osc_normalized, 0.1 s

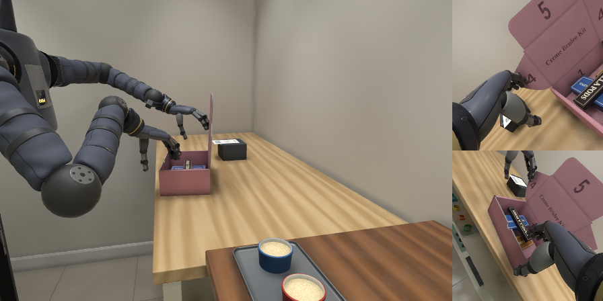R 429 -20 103, 16 8 -98, 87 47 17, 85, tips 15 -3 125, 21 97 125, 4 96 125, -12 97 122, -27 95 107. L 583 217 147, 38 -20 -90, -80 42 -43, 84, tips 15 3 124, 22 -96 125, 4 -96 126, -13 -97 121, -27 -97 106. Base. Camera 404 -914 357, 25 94 -25, 97 -26 0

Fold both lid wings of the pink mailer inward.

[0.000, 0.000, 0.000, 0.000, 0.000, 0.000, -0.75, 0.000, 0.000, 0.000, 0.000, 0.000, 0.000, 0.000, 0.000, 0.000, 0.000, 0.000, 0.000, 0.000, 0.000, 0.000, 0.000, 0.000, 0.000, 0.000, 0.000, 0.000, -0.75, 0.000, 0.000, 0.000, 0.000, 0.000, 0.000, 0.000, 0.000, 0.000, 0.000, 0.000, 0.000, 0.000, 0.000, 0.000, 0.000, 0.000, 0.000]
